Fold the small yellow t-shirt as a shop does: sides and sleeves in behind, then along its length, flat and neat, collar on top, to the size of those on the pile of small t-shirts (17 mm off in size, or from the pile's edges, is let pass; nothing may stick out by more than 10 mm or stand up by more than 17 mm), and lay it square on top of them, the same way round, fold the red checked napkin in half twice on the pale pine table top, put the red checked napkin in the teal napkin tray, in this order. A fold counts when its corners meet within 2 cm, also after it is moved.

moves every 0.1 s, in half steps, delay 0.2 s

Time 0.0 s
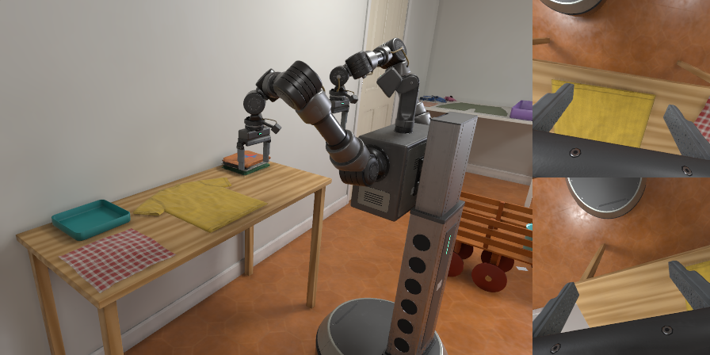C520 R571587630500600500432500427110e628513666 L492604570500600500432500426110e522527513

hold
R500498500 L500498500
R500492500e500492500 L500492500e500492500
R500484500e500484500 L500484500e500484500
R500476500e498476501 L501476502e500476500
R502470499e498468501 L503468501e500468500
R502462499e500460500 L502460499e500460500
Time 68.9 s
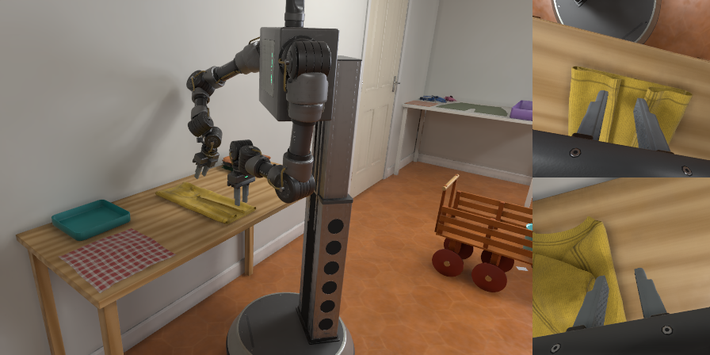C520 R429651662467591526563500578033e429553690 L480653597500600500438499422033e525607535

R490488483495508496500
R487486480493512495500
R484482475489514492500
R479478470488518491503
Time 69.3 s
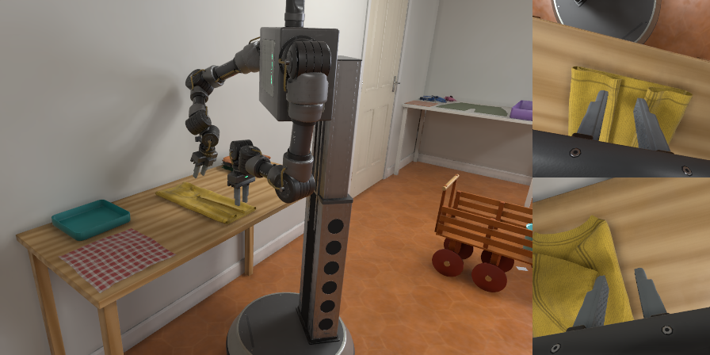C520 R427649659471592525567501574033e428551689 L480653597500600500438499422033e525607535

R477476467488518491500e484470495
R478476464488518491500
R477476462488518491500 L500500500502500499500
R476476465486520492500
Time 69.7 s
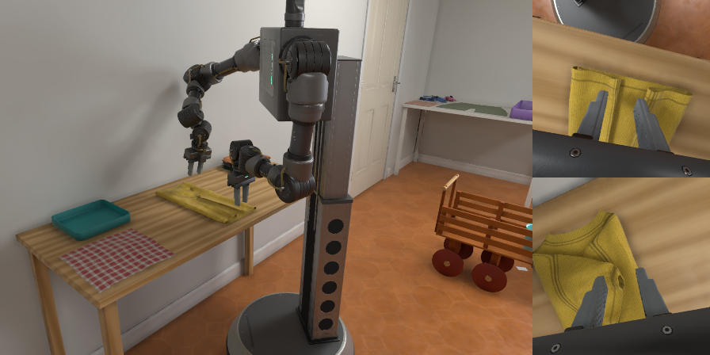C520 R423644652480596520576502565036e425545689 L480653597500600500438499422033e525607535

R477476467486520492500
R477474467488520491500
R475474463487518489503
R475476463487518489500
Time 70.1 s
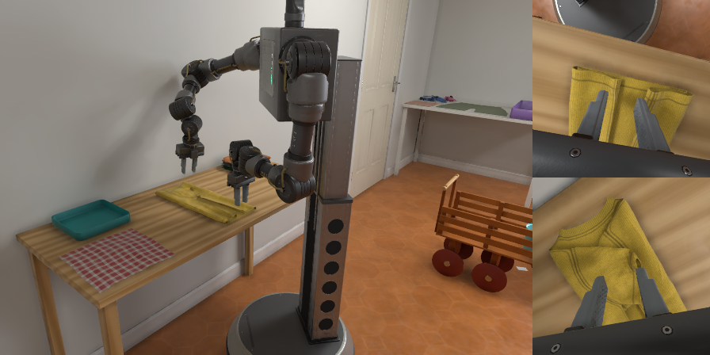C520 R418639645488598514584503554036e424541689 L480653597500600500438500422033e525607535

R476476465486518492500
R479476466487518493500
R482478471489516492500
R484482475492514493500
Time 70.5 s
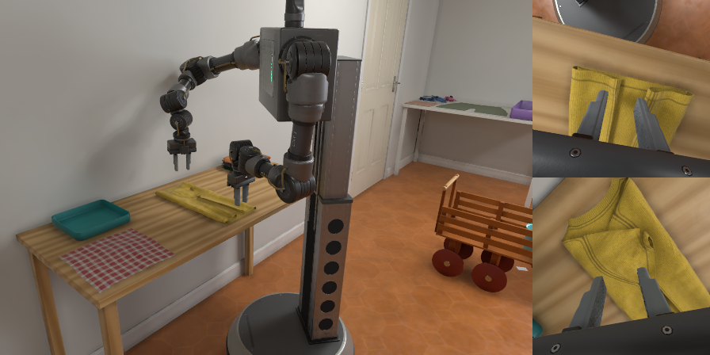C520 R413634638496600505591501542039e422538688 L480653597500600500438500422033e525607535

R487486480493510495500
R490490487495506496500
hold
R499498498
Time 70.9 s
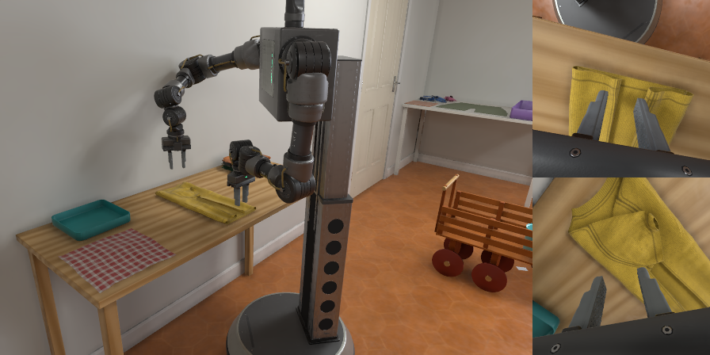C520 R410631634500600500594499535039e422537687 L480653597500600500438500422033e525607535

hold
hold
B500500499
B500500495
B500500488
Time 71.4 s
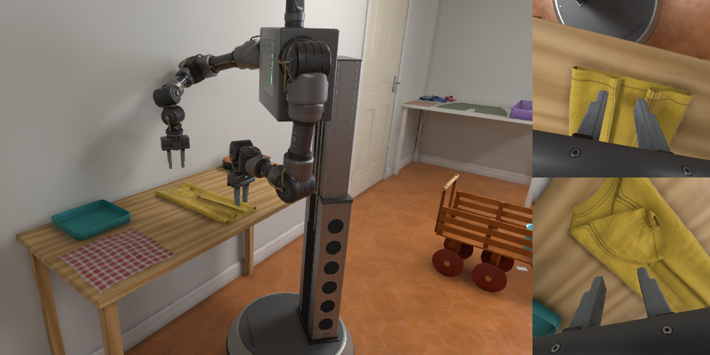C520 R410631634501600500594499535039e422537687 L480653597500600500437500422033e525607535

B500500482
B500500475
R501500502 B500500470
R501500502500502500500 B500500464
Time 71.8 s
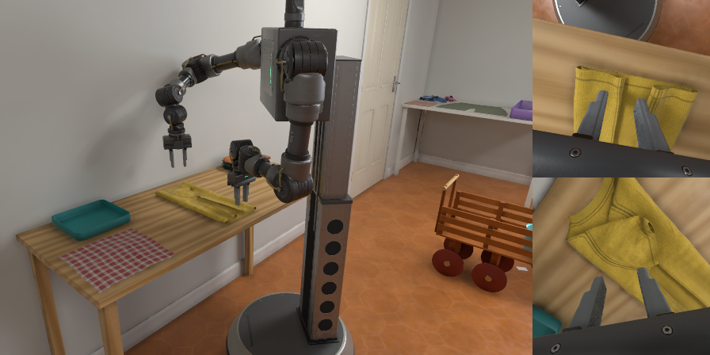C520 R412631640501600500595499530039e426537692 L480653600500600500434500425033e523607535

B500500459
B500500454
B500500448
R501500502 B500500443
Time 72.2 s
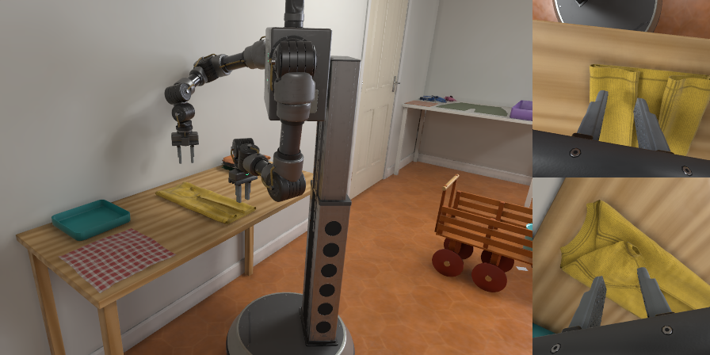C520 R419631654501600500598499518039e440537705 L482653606500600500425500434033e516607537

B500500439
B500500436
B500500431
B500500428
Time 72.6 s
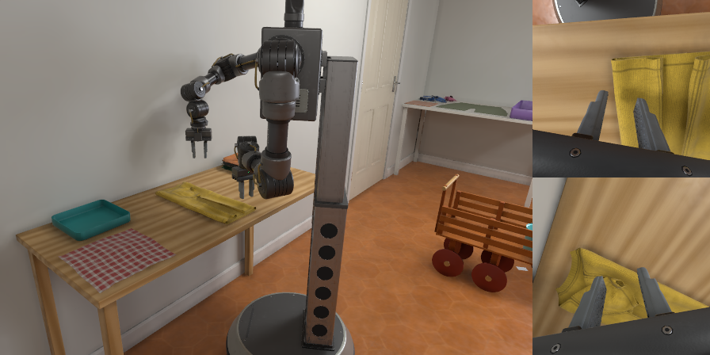C520 R433631674501600500600499500039e462537720 L485653615500600500415500448033e507607541

L501500502500502500500 B500500425
B500500421
B500500419
R503500501 B500500417
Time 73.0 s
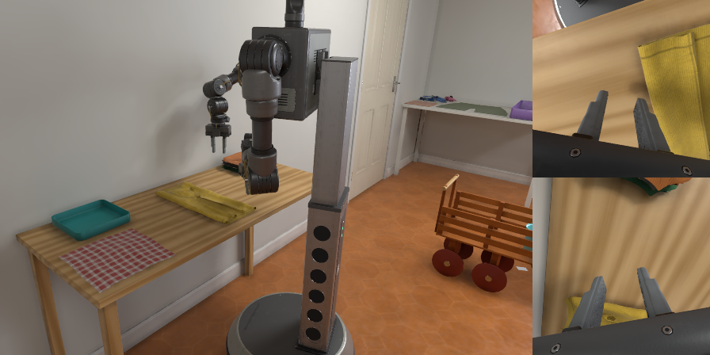C520 R454631695501600500597499478039e493537733 L492653626500600500405500469033e497607549

B500500416
B500500414
B500500412
B500500413
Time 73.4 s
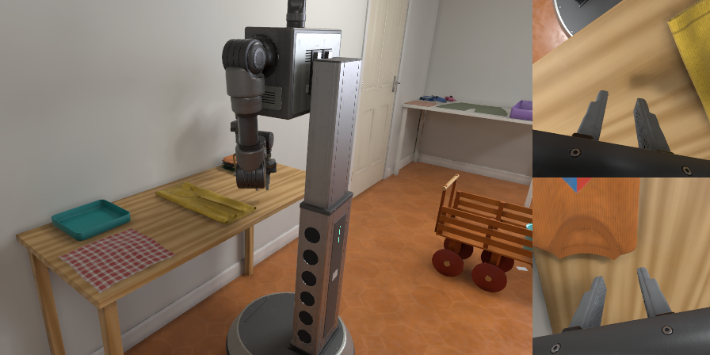C520 R483631711501600500589499454039e530537739 L503653635500600500400500494033e488607560

B500500414
B500500413
B500500416
B500500415
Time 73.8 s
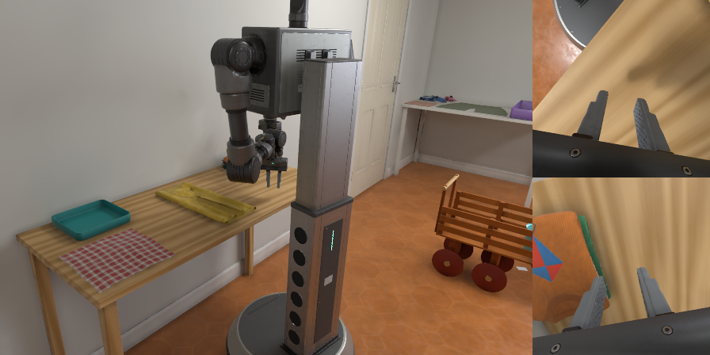C520 R516631721501600499574499433039e568537735 L515653642500600500402500520033e482607573

B500500418
B500500420
B500500424
L499498498 B500500427
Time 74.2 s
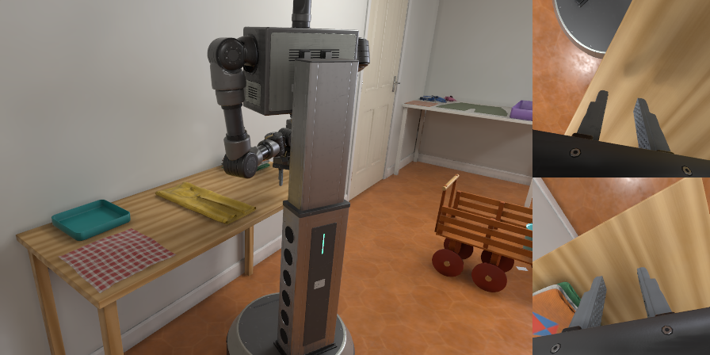C520 R549631721500600499555499417039e603537722 L529653645500600500410500543033e479607586

B500500430
B500500434
B500500437
R498500501 B500500443
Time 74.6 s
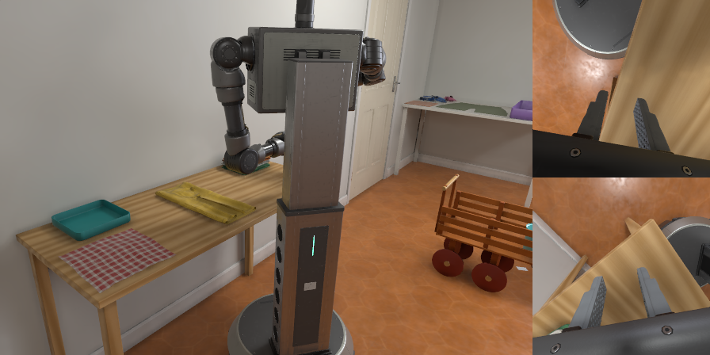C520 R576631715500600499536499407039e630537705 L541653645500600500421500561033e480607598

B500500448
B500500453
R497498499 B500500459
B500500464
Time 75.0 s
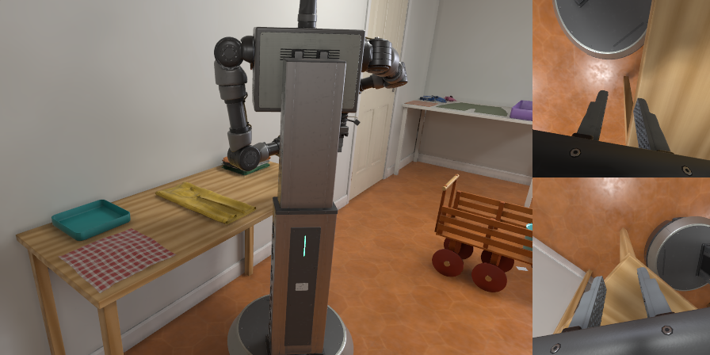C520 R595631707500600499521499402039e647537688 L549653643500600500432500573033e482607607

L498500501 B500500469
B500500474
B500500481
R498500501 L499500498500498500500 B500500487
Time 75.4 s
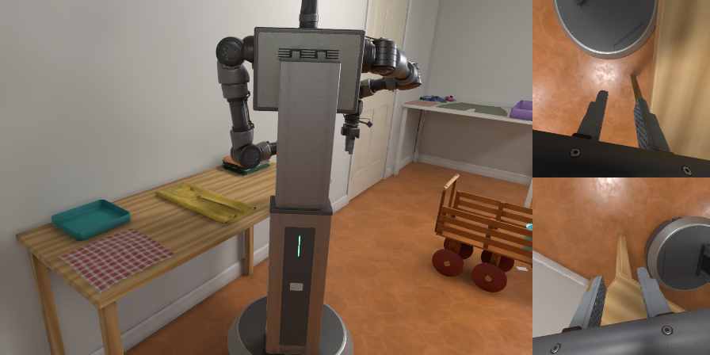C520 R606631701500600499512499401039e655537677 L554653642500600500439500579033e483607612

B500500493
L498500501 B497500498
R498500501 B487500500
B474500501
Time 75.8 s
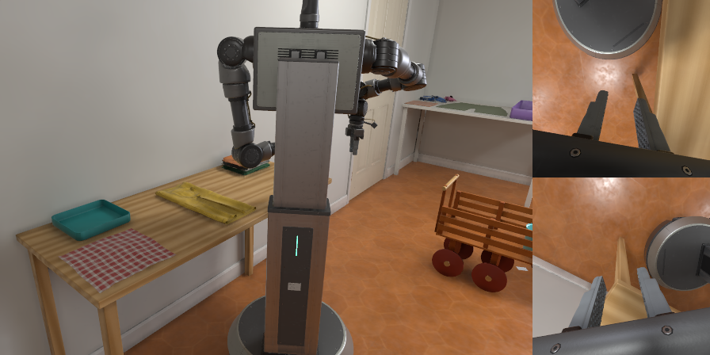C520 R609631699500600499509499400039e657537674 L555653641500600500441500580033e484607613

B461500501
B450500500
B442500500
B439500500
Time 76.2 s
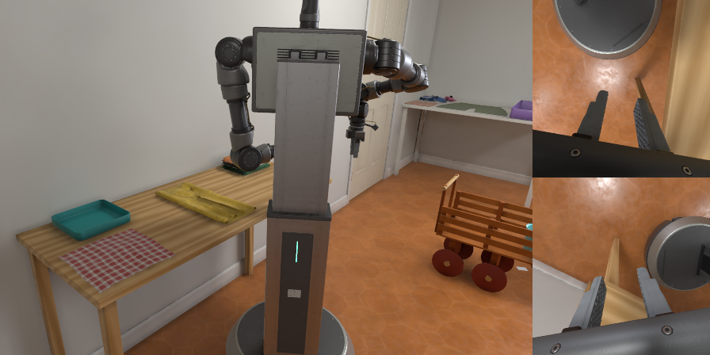C520 R607631684500600499509499400039e656537659 L554653626500600499440500580033e483607597

B439500500
B441500500
B446500500
B456500500
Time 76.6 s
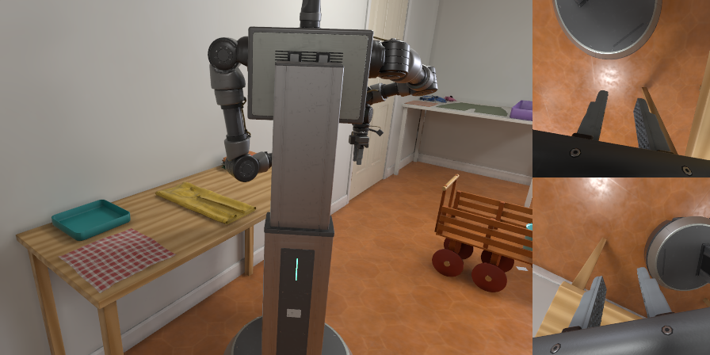C520 R605631657500600499509499400039e654537633 L552653599500600500440500580033e480607571

B467500500
B482500500
B494500502
B501500508
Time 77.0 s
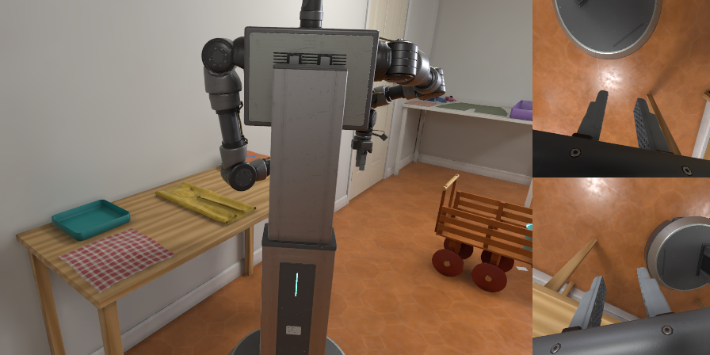C520 R604630642500600500509500400039e653537618 L551653584500600500440500580033e479607556

B504500517
B506500528
R496498497 B508500538
R496498500500498500500 B509500548
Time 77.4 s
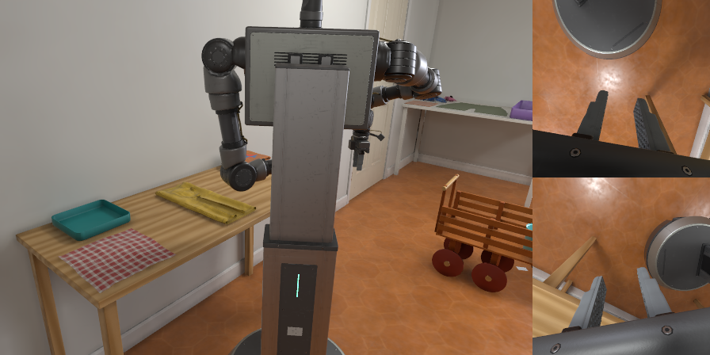C520 R599631647500600499514499401039e649537625 L549653587500600500437500578033e478607555

B511500555
B513501562
L498500501 B514501569
B515501574
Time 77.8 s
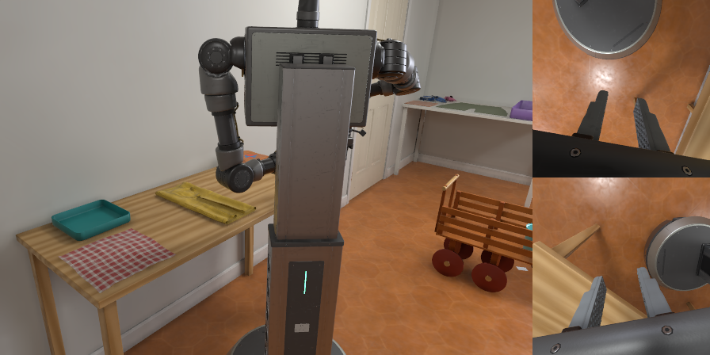C520 R580631662500600499530499405039e633537647 L540653594500600500425500566033e476607551

R497498499 B516501578
B516501581
B516501582
R499500498 B516501582
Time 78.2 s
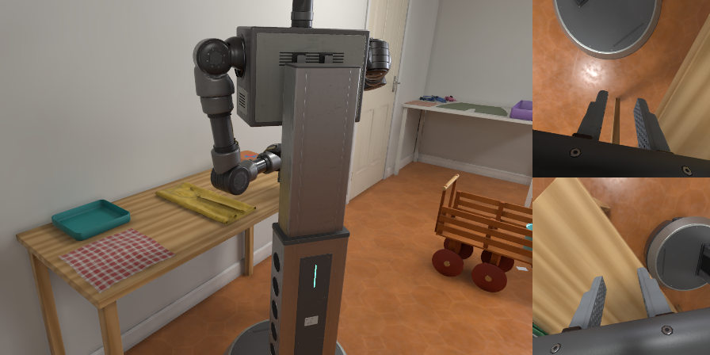C520 R549631676500600499551499414039e604537674 L525653601500600500412500548033e473607545

R499500498 B516501580
B516501578
B515501573
B514501569
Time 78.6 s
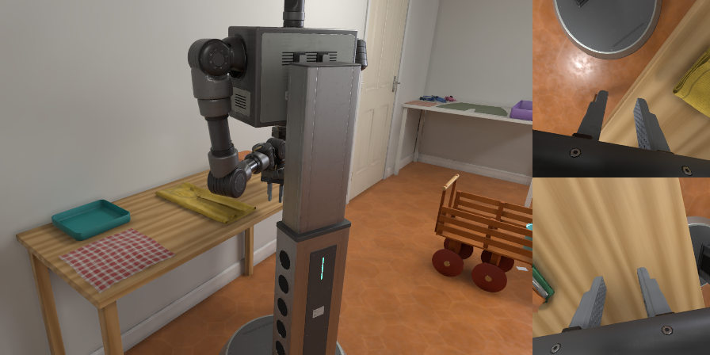C520 R514631684500600499570499428039e568537694 L509653605500600500403500526033e471607538

B512501561
B511501553
B509501544
R504500500 B507501536
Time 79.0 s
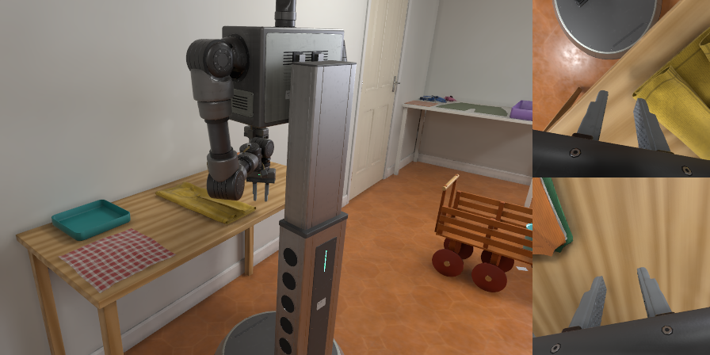C520 R486631683501600499582499443039e537537704 L496653605500600500400500507033e471607532

B505500526
B504500516
R503498501 L503500501
hold
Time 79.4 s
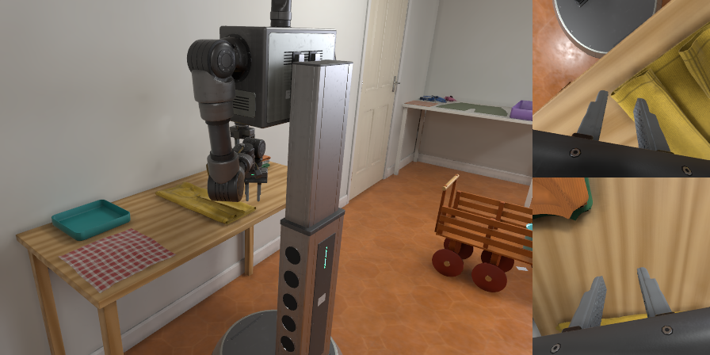C520 R474631682501600499587499450039e523537707 L490653605500600500400500499033e472607530

hold
hold
hold
hold
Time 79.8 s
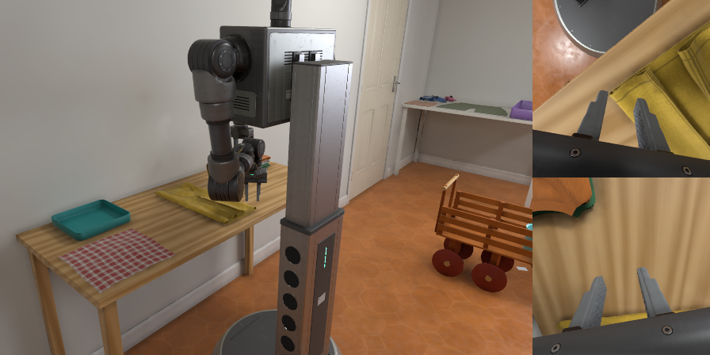C520 R474631682501600499587499450039e523537707 L491653605500600500400500498033e472607530

hold
L498500505503500501500
L494500515505502502500
L489498529511506503500
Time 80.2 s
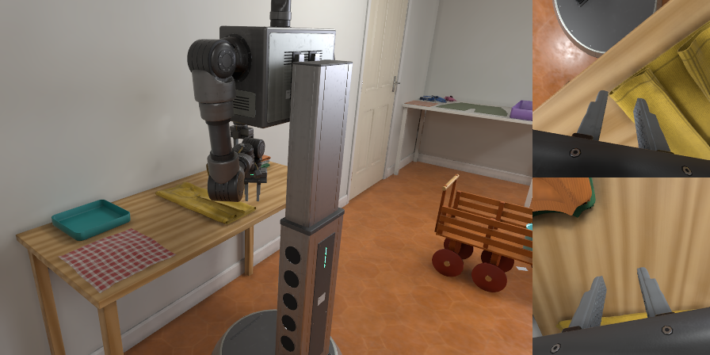C520 R474631682501600499587499450039e523537707 L490653605500600501400500499033e471607530

L482496546517510506500
L477494561523512508500
L475492571527516508500
L473488579530520509500
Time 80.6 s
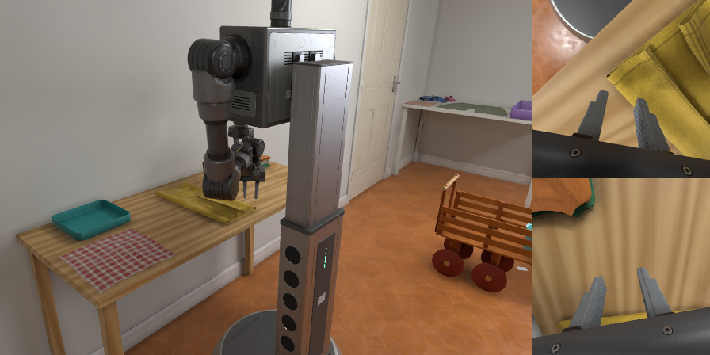C520 R474631682501600499587499450039e523537707 L487653614496599512400496504033e465607534

L470486585533524509500
L469484588534528508500e417478553
L470482585532532508500e408468558
L468482579528536505500e403458561
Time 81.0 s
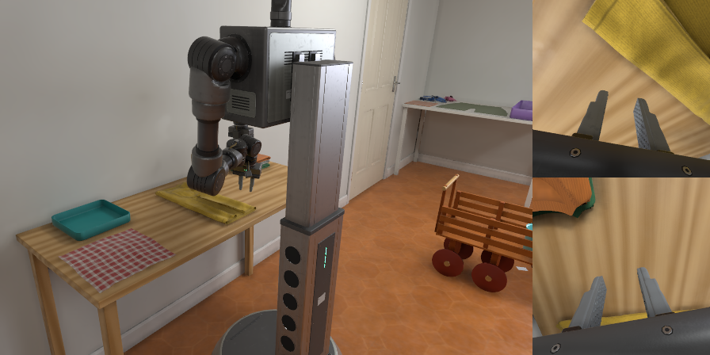C520 R474631682501600499587499450039e523537707 L481650631494594534403487519033e450604543

L465484570525538504500e401450557
L459488557518540504500e400442555
L449490544511540503500e399430556
L436494529504538503500e402420554
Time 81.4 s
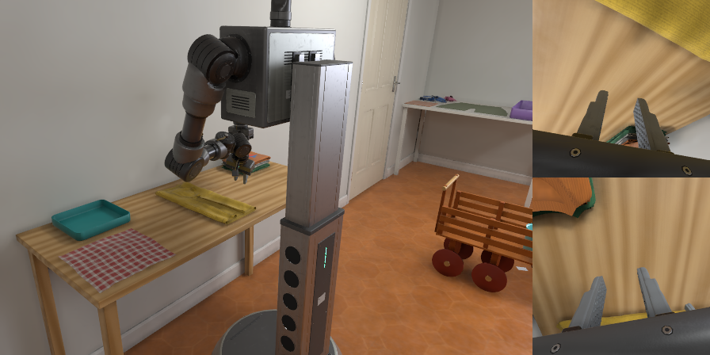C520 R474631682501600499587499450039e523537707 L474647646501586551411478540033e430594556

L422496516496534505500e405408551
L407494501489530504500e410400548
L391488489482524505500e416394542
L383482478477518504500e425394535
